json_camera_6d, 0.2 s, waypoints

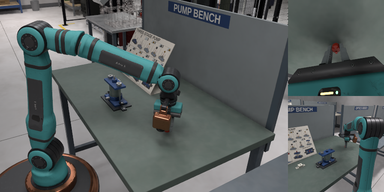R 99 136 1165, 0 88 47, 96 13 -24, 24. Camera 694, 0 -88 -47
{"arm": {"position": [0.099, 0.136, 1.165], "rotation": [0.276, -0.450, 0.849, 0.961, 0.131, -0.243], "gripper": 0.024}}

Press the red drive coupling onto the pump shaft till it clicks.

{"arm": {"position": [0.076, 0.094, 1.173], "rotation": [0.247, -0.454, 0.856, 0.969, 0.119, -0.217], "gripper": 0.000}}
